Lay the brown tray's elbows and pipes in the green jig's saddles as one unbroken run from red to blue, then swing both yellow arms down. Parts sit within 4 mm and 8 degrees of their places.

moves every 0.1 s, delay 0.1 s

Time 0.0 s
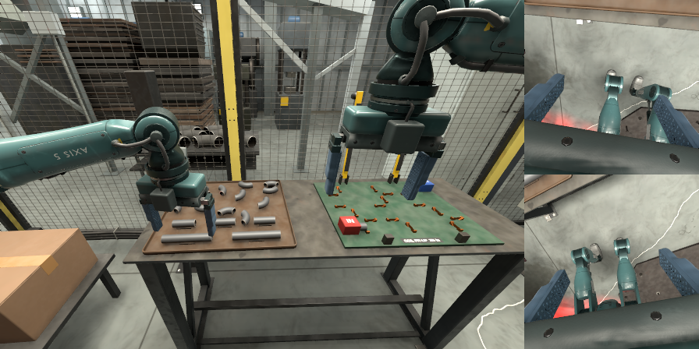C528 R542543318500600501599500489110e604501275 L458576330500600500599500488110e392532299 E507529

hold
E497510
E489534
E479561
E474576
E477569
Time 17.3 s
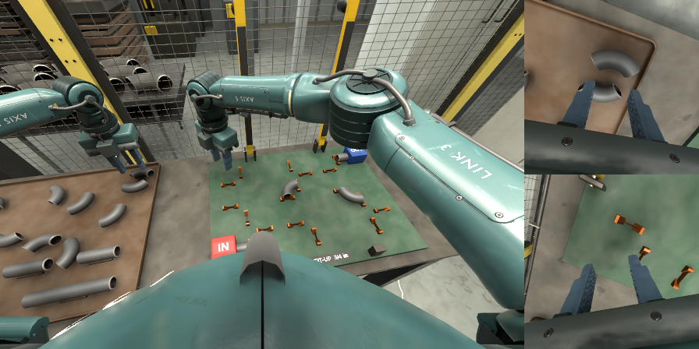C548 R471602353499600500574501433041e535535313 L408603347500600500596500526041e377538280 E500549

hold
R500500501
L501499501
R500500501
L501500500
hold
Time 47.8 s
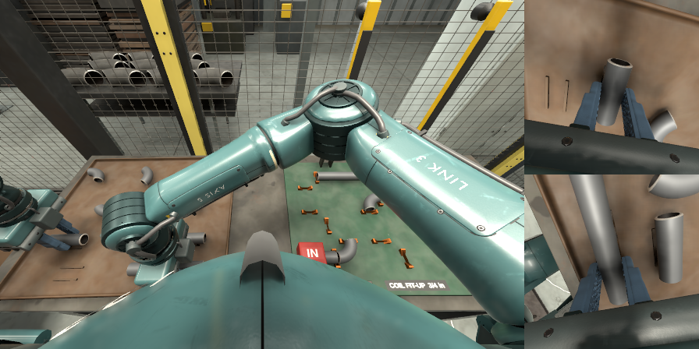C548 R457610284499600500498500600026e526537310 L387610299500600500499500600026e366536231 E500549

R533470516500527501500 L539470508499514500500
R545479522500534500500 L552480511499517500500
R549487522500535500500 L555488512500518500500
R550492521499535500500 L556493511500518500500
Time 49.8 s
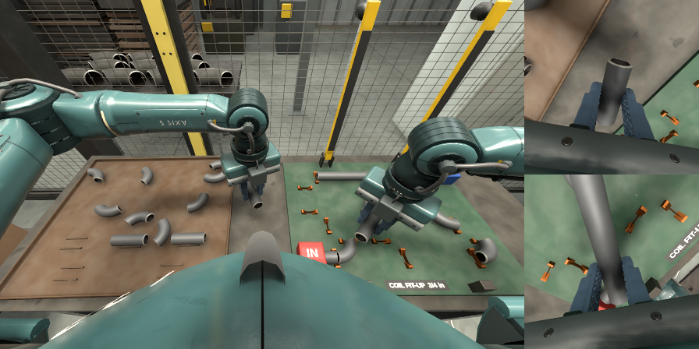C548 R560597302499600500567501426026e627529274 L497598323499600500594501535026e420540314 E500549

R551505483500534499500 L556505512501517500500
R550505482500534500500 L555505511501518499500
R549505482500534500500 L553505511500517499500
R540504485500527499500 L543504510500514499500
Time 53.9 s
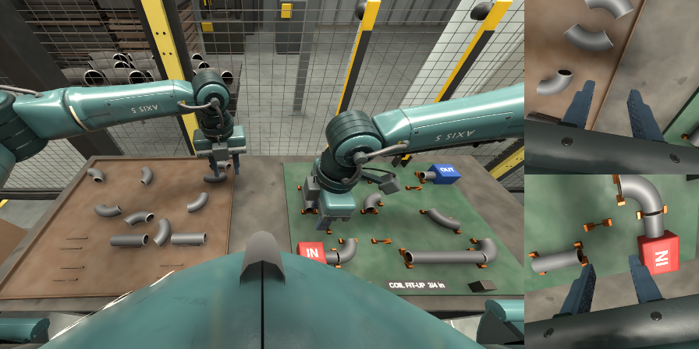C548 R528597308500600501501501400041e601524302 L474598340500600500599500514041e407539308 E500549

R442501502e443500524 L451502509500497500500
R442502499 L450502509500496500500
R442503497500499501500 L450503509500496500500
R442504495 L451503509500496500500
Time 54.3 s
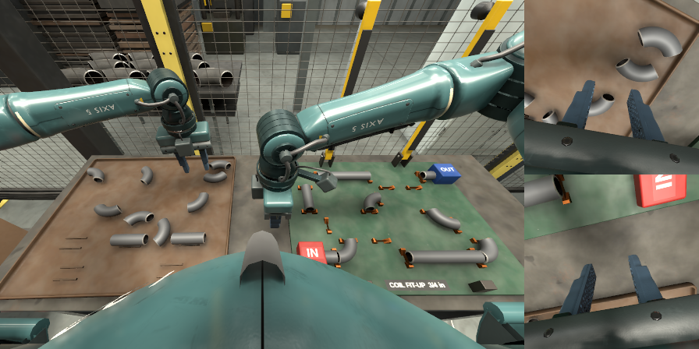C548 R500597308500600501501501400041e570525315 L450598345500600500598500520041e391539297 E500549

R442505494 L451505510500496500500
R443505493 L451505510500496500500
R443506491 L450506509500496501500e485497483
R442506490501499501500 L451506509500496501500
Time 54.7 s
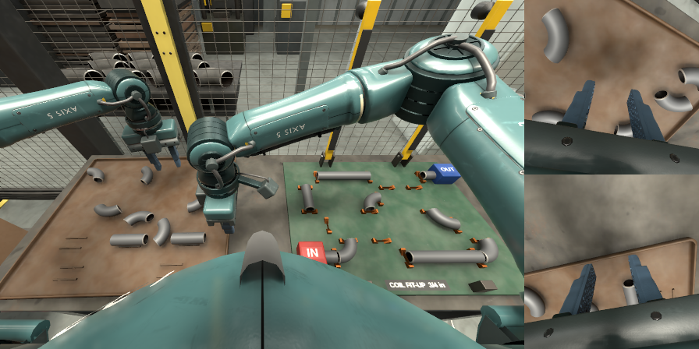C548 R479599305500600500502500400041e552528316 L432600348500600500597500525041e385540291 E500549

R449506491 L456505508500497500500
R462504494 L467505506500498500500
R478502497 L480502503
R491501499
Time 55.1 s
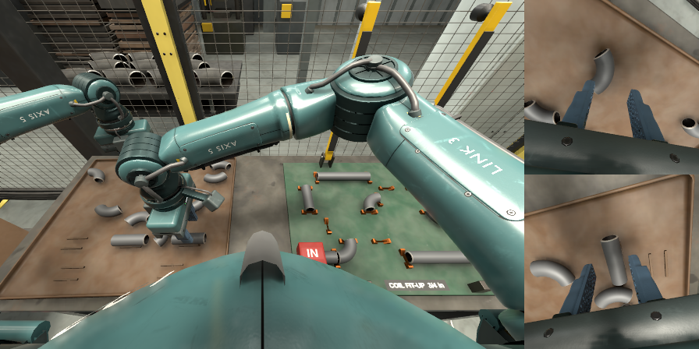C548 R458602301499600500503500400041e532532312 L414603351500600499596500529041e381540285 E500549

L498500501
hold
L500500500500499500500
hold
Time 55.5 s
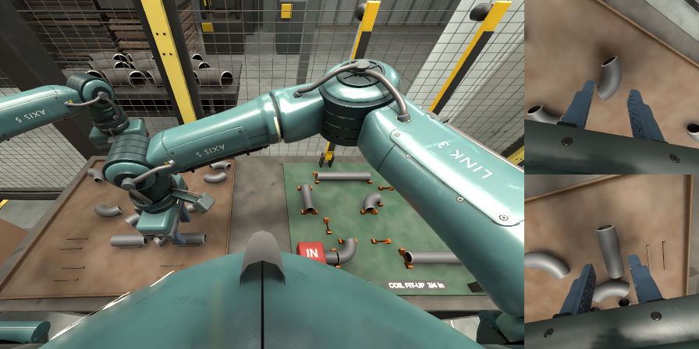C548 R455602301499600501503501400041e529532311 L412603351500600499596500529041e380540285 E500549

hold
R500515500500500499500 L501514499
R500528500 L502528498501501500500
R500531500 L501531498
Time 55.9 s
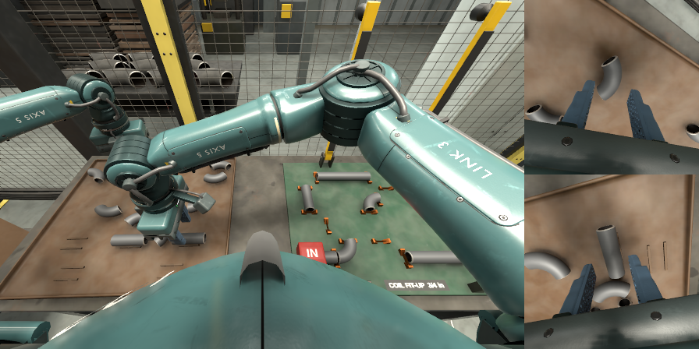C548 R455604301499600501503501400041e529533311 L412605351500600500595500530041e380541285 E500549

R500523500 L501523499
R500513500 L501512500
L500505500
hold
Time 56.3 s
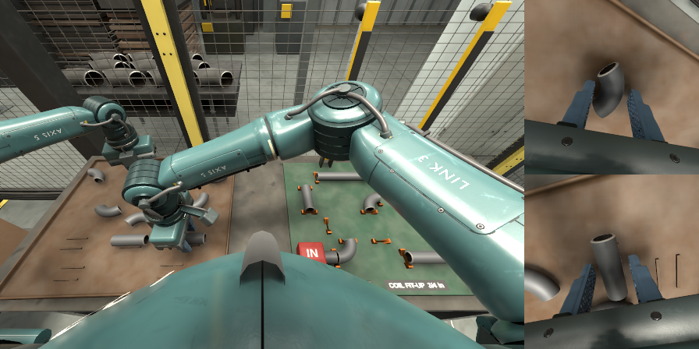C548 R455614301500600501503501400041e528538311 L412615351500600500596500529041e381544285 E500549

hold
R500500500500500500460 L500499500500500500460
hold
hold
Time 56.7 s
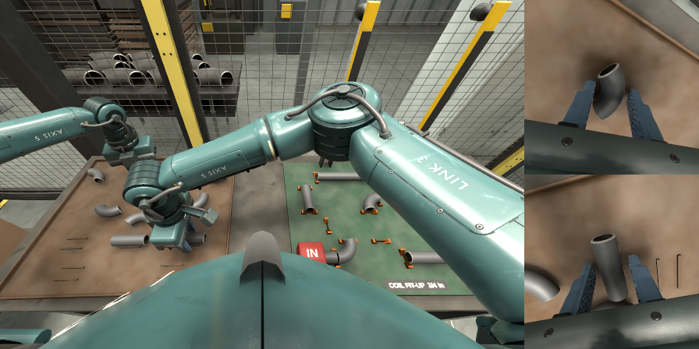C548 R455614301500600501503501400037e528538311 L412615351500600500596500529035e381545285 E500549

hold
hold
hold
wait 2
R500482499 L500483500
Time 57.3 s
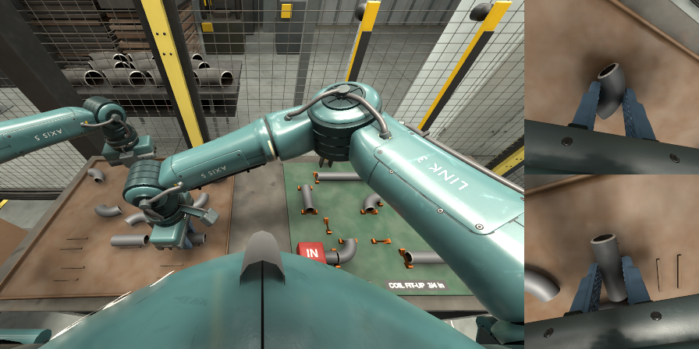C548 R455614301500600501503501400026e528538311 L412615351500600500596500529028e381544285 E500549

R503466500500501500500 L503466499500499500500
R520463504500507500500 L517462494500498500500
R539471507499513500500 L533471489500496500500
R551480510499516500500 L544482487500495501500
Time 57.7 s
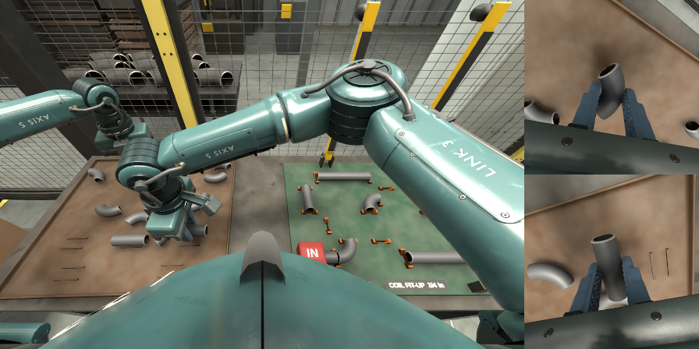C548 R463601302499600501493501400026e537530314 L419602348500600501595500532028e380541285 E500549

R554488510500516499500 L547488485499495501500
R556493510500516499500 L548493484499495500500
R556495509499516500500 L548495484500496499500e513495516
R556495510499517500500e555490496 L548496484500496500500
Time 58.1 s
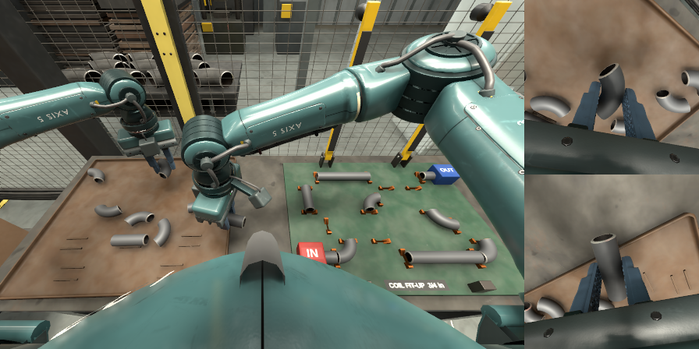C548 R486597307499600501471500404026e560526316 L439598342499600500592500539028e385539291 E500549

R557496510499517499500 L549495484500495500500
R556496510500517499500 L549496484500495500500
R556497510500516500500 L549497484500495500500
R556498510500516500500 L549497484500495500500
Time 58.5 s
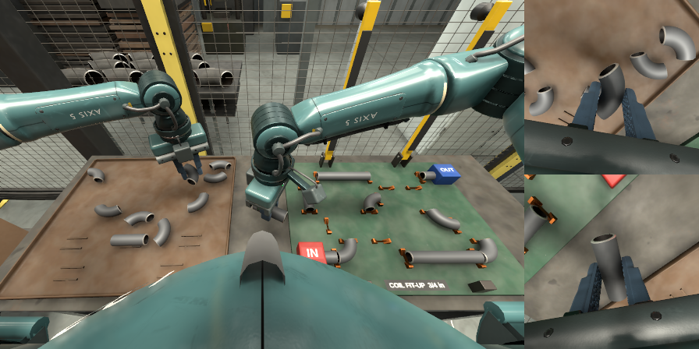C548 R507596311499600500451500413026e578523313 L457596336499600501590501544028e392538298 E500549

R556498510499516500500 L549498484500495499500
R555499510499516499500 L548499484500495499500
R555499510500517499500 L549499484499496500500
R555500510500517500500e545502464 L549499484500496500500
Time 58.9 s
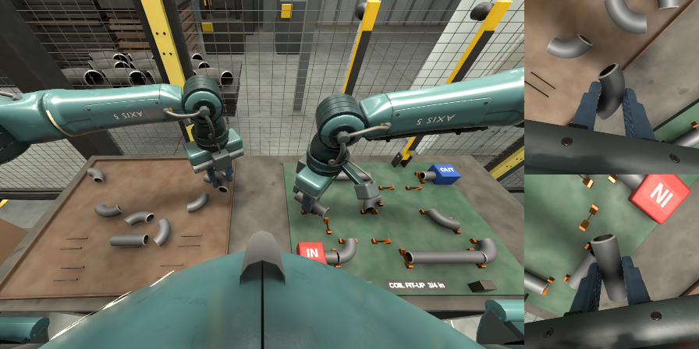C548 R533595316499600500430500429026e605524299 L480596329499600500586501551028e409539309 E500549

R555500510500516500500e541504462 L549500484500495500500
R555501510500516500500e536505461 L548502484500495500500
R555502510500516499500 L548502484500495500500
R556503511500516500500 L549502484500495499500
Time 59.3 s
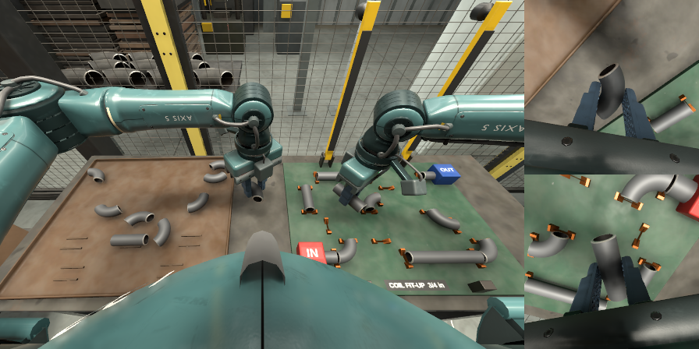C548 R554596320499600500416499445026e618526287 L498596323499600500582501557028e422539314 E500549

R555503510500516500500 L548503484500495499500
R555504510500516500500 L548504484500496500500
R554504511500516499500 L548504484501496500500
R555504511500516499500 L549504484501495499500
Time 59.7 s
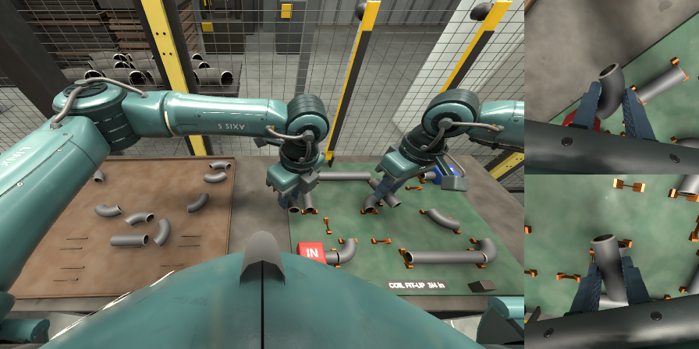C548 R577597324499600500406499466026e628530271 L518598317499600500578501562028e442541317 E500549

R555504511500516500500 L548504484500495499500
R555505511500516500500 L548505484500495500500
R553505510500516500500e503501488 L546505485500496500500
R543504508500513499500 L538504487500496499500
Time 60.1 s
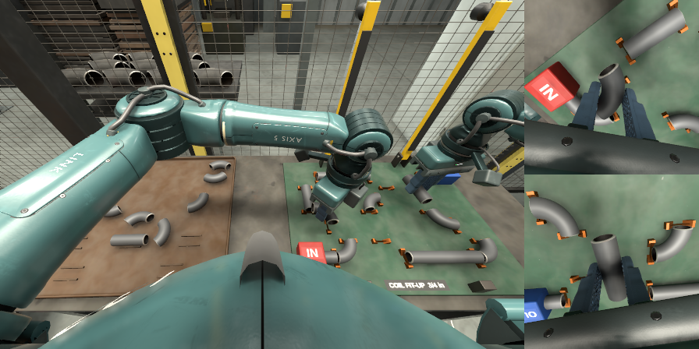C548 R603600329498600500400498492026e632533260 L541600310498600500573501568028e467542313 E500549

R530502506500509499500 L526502491
R515501503500504499500 L513501496
hold
hold
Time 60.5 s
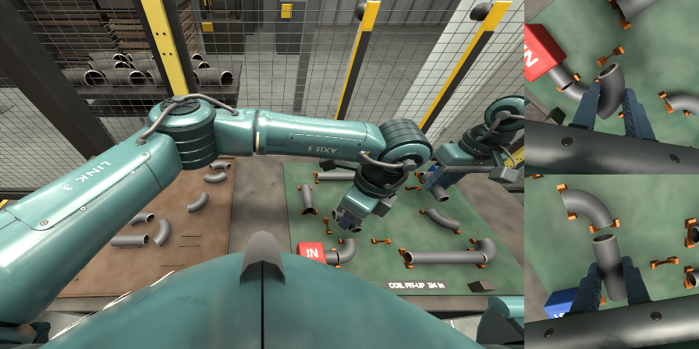C548 R611600331499600500400499500026e633534259 L548601307499600500572501570028e474543311 E500549

hold
hold
R500515500501501500500 L500513501500502500500
R499528501 L501526502500503500500
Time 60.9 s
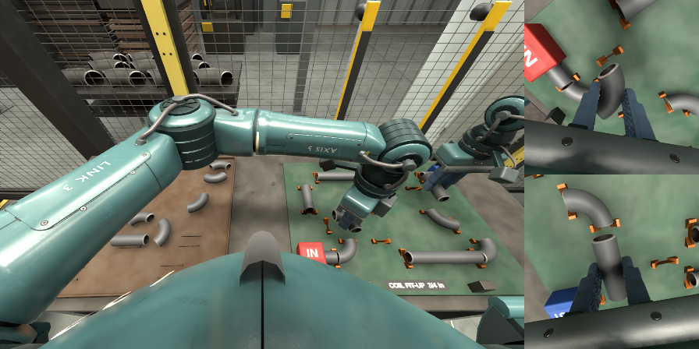C548 R611602331499600501400499500026e633534259 L548603308500600500572500569028e474544311 E500549

R500529500 L501528501500503500500
R500520500 L501519501
R500512500501500499500 L500512500
R500507500 L500507500
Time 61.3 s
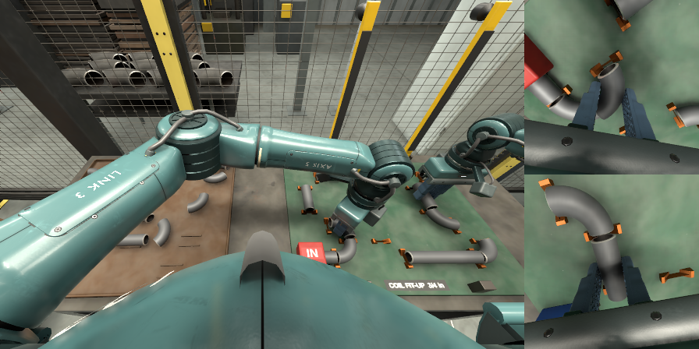C548 R611612331500600501400500501026e632536261 L548612308500600500574500567028e475548310 E500549

L500503500
R500500500
hold
hold
R500500500500500500515 L500500500500500500513
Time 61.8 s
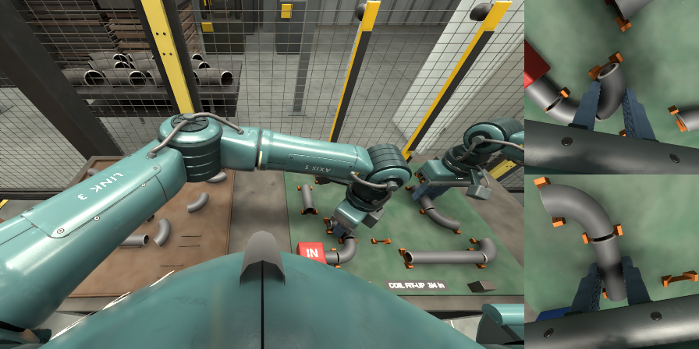C548 R611613331500600501400500501026e632536261 L548613308500600500574500567028e475548310 E500549

hold
hold
hold
R500491500 L500492500
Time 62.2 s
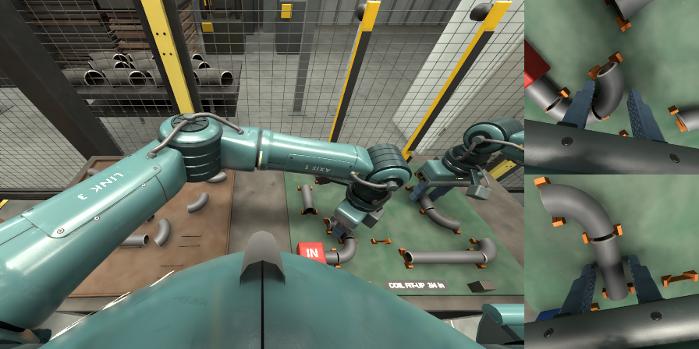C548 R611613331500600502400500501041e632536261 L548613308500600500574500567041e475548310 E500549

R500475500 L499477500
R487468502500503500500 L489471500500497500500
R466476504499509500500 L471477502500492500500
R450486506499513500500e492490523 L456487504500488500500
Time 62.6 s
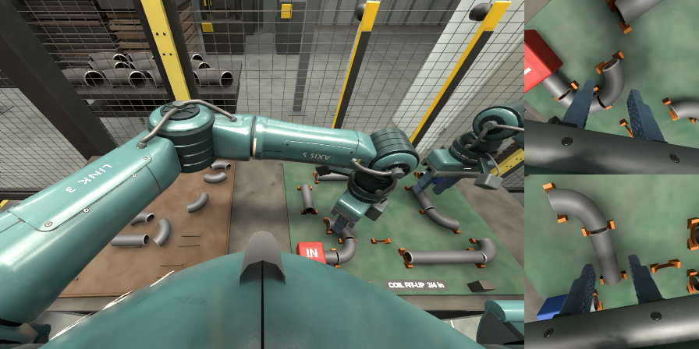C548 R607603332500600502400500504041e632535260 L545604308500600500572500569041e473545311 E500549

R444492507499515500500e489489529 L451492504500486500500
R445493506500516500500e485490533 L451493503500486501500
R444495506500516500500 L451494503500486501500
R444495507500516500500 L450496504500486500500
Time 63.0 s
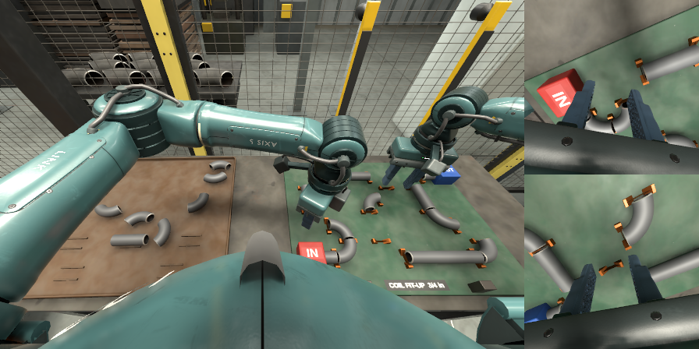C548 R584600334500600501403500525041e628530271 L525600309500600501557500582041e454542316 E500549

R443496507500515500500 L450496503499486500500
R444496507500515500500 L450497503499487501500
R444497507500516501500e470492536 L451497504500487501500
R444497507500516501500e466491535 L451498504500486501500
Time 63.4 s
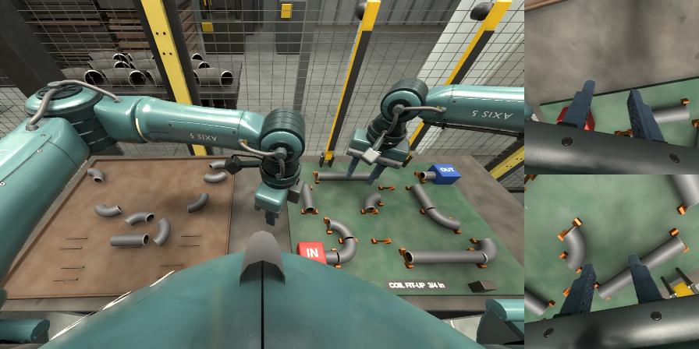C548 R561598337500600501411500546041e618527287 L505599310500600500540500592041e433541316 E500549

R444498507500516500500 L450499503500486501500
R445499507500515500500 L450500503499487500500
R445500507500515500500 L451500504500487500500
R444501507500515500500 L451500503500487501500
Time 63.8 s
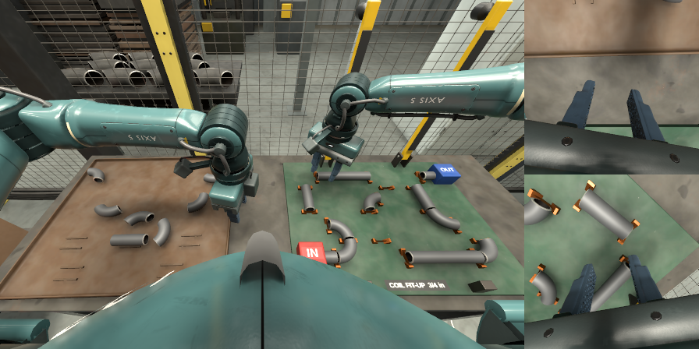C548 R537597340500600500424500565041e603525301 L484598312500600500521500598041e412540311 E500549

R444502507500516500500 L451501503500487501500
R443502508501516501500e450500521 L450502503500486500500
R444502508501515501500 L451503504500486500500
R444503507501515500500 L451504503499487501500
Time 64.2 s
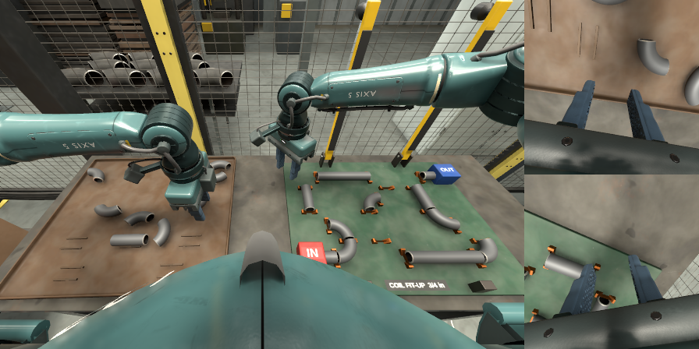C548 R510598343500600500443500582041e578525313 L461599313500600501499499600041e389540295 E500549

R444504507500515500500 L451504503499487501500
R444504508500515501500 L451505503500487500500
R443505508501515501500 L451505504501486500500
R443505508501516500500 L451505504500486500500
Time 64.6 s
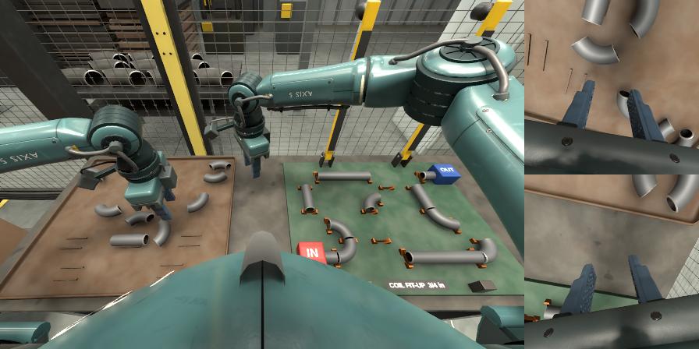C548 R486600346499600500462500593041e554529316 L440601314500600500480500598041e376540278 E500549

R444505507501515500500 L451505503500487500500
R451505507501513501500 L457505503500488500500
R462504505501510501500 L467504502500491501500
R478502504501506501500 L481502502500495501500
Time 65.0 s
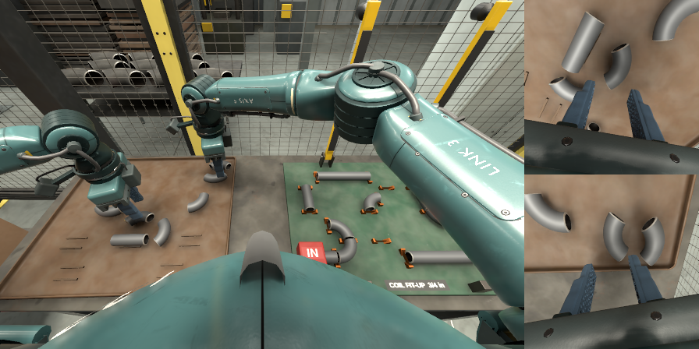C548 R468602348499600500479500598041e536533314 L424602315500600500465500594041e370540266 E500549

R491501502501503500500 L492501501
L498500500500499500500
R501500501
L500500500
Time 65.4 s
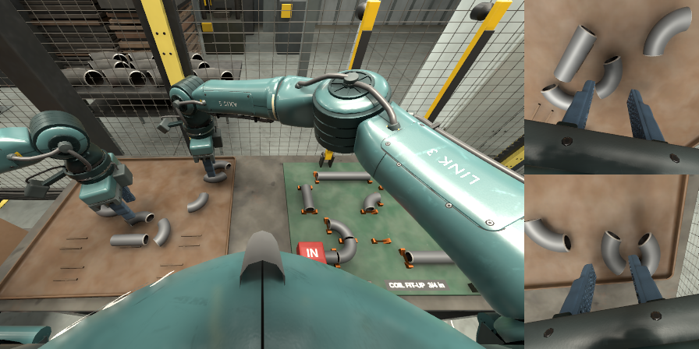C548 R463602348499600500483500599041e529535311 L420603315500600500462500592041e369540262 E500549

hold
R500502500 L501502500500502500500
R501514500 L501514500500508500500
R502526500 L501526500500513500500e502503505
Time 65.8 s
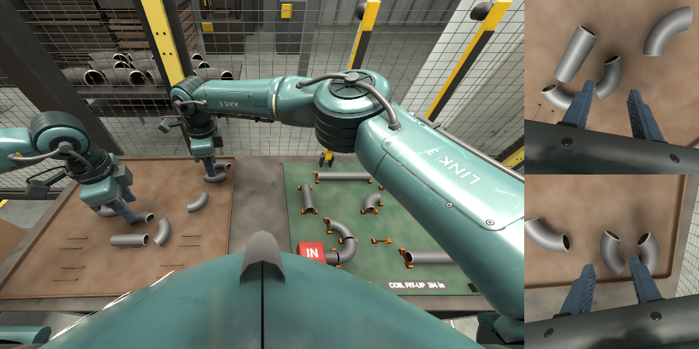C548 R464603348499600500483499599041e529535311 L420604315500600500464500593041e369540263 E500549

R501529500 L501529501500510500500e502503506
R500522499 L501523501500505500500
R500513499 L501513500
R500504500500500501500
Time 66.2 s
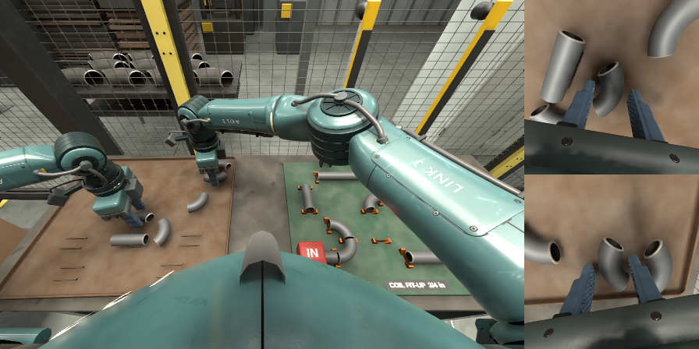C548 R464613348499600500483500599041e528541311 L421614316499600499475500597041e370541265 E500549

hold
hold
R500500500500500500460 L499500500500500500460
hold
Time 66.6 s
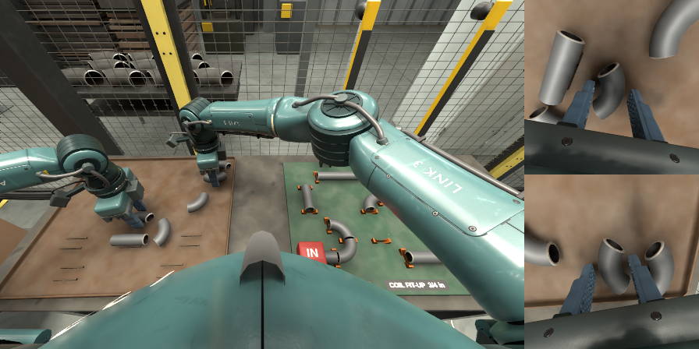C548 R464614348498600500483500599041e528541311 L421614315499600500475500597040e370542265 E500549

L500500500
hold
hold
hold
R500483500 L500482500
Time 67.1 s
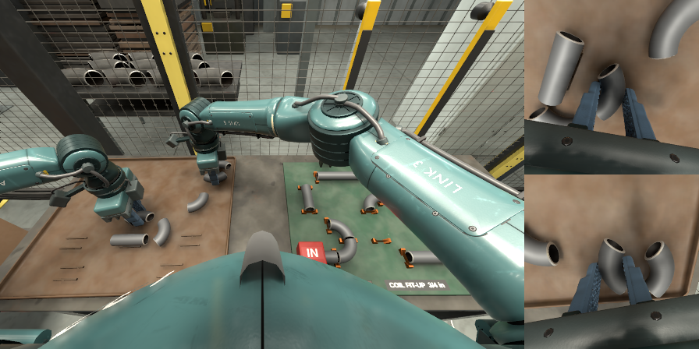C548 R464614348499600500483500599028e529541311 L421614316499600500475500597028e370542265 E500549

R503467499500498500500 L503466500500498500500
R518462491500489500500 L516462499500489500500
R535471481499480500500 L532471499500480500500
R547481476499475499500 L543480500500476500500
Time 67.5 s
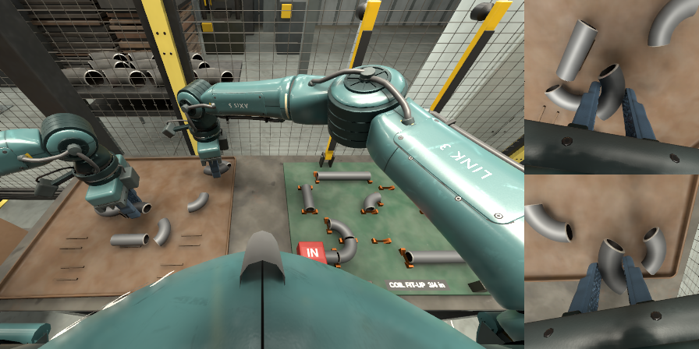C548 R469602346499600501473499596028e534534313 L425603315500600500465500594028e370540265 E500549

R550488474499473499500 L547487499500475500500
R551492474499473499500 L547491499500475500500
R552494476499473500500 L548493499500475500500e524498540
R552496478499474500500 L548495499500474500500e528496540
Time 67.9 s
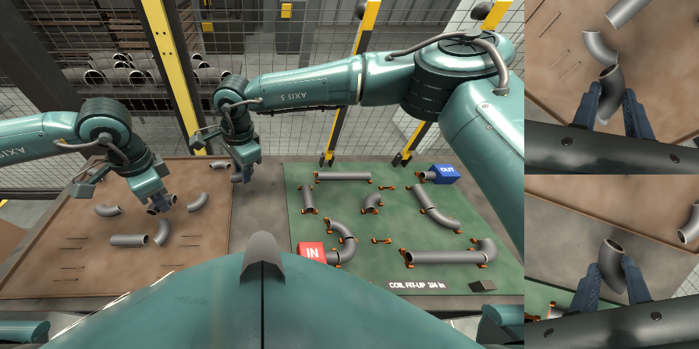C548 R489597336499600501439499580028e558526316 L444597315500600500435500576028e377540280 E500549

R553496480499474499500 L548496499500474500500
R555496482499473499500 L548496499500474500500
R555497485499473500500e551495482 L548497498500475500500
R555499490499473500500 L548498499500475500500
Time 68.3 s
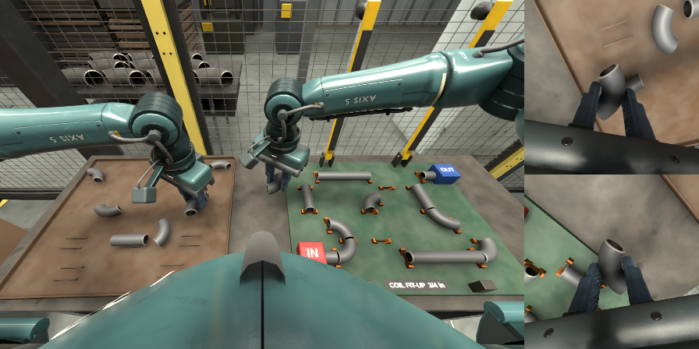C548 R512595328499600500414499551028e581523312 L464596315500600500412500547028e390539296 E500549

R556499494499473500500 L548499499500475500500
R556500498499474499500 L548500499500475500500
R555501502500474500500 L548501499501475500500
R554502507500474500500 L547502499501475499500
